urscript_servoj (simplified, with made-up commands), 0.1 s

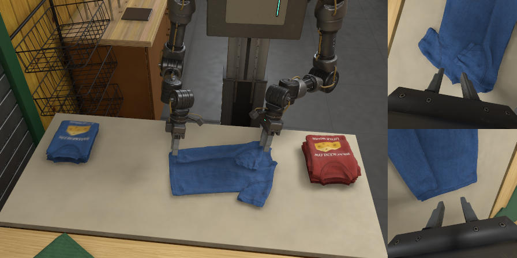R joints -5 11 -5 115 -28 -88 -66, 427 -276 111, 35 -12 -93, 92 22 32, 39. L joints 1 11 -45 115 13 -89 -45, 387 71 121, 34 -14 -93, -93 -22 -30, 39. Torso joints 935. Base. Camera 1446 -100 1205, -72 -7 -69, -9 100 0
right: servoj([-0.0950, 0.1887, -0.0839, 2.0013, -0.4913, -1.5412, -1.1483])
right: rq_move(165)
left: servoj([0.0157, 0.1862, -0.7786, 2.0134, 0.2302, -1.5456, -0.7871])
left: rq_move(163)
set_torso([0.935])
set_base([0.000, 0.000, 0.0000])

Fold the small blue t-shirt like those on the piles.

right: servoj([-0.0516, 0.1905, -0.1009, 1.9725, -0.5341, -1.5750, -1.0953])
left: servoj([0.0255, 0.1449, -0.7165, 1.9821, 0.1830, -1.5555, -0.8064])
set_base([0.000, 0.000, 0.0003])
